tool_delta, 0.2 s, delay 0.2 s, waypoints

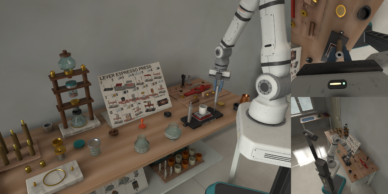R 408 557 1117, 0 100 -1, 88 0 -47, 21. Base. Camera 717, -1 47 88, 100 2 0

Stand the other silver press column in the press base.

R500500560500500499493 B501500500
